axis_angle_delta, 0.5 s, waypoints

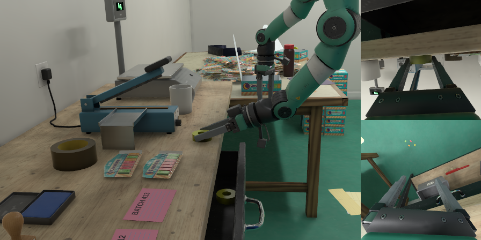R 391 -239 895, 0 0 -100, 0 100 0, 80. L 312 295 916, 86 35 -38, -38 92 0, 55. Base. Camera -329 1140 1279, 62 -73 -29, -77 -63 -6

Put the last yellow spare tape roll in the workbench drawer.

right position: 0.0 0.0 0.0
left position: -3.2 -0.1 5.2; rotation: -0.96 0.26 -0.08 5.4; gripper: 4.6
base: 0.0 0.0 0.0
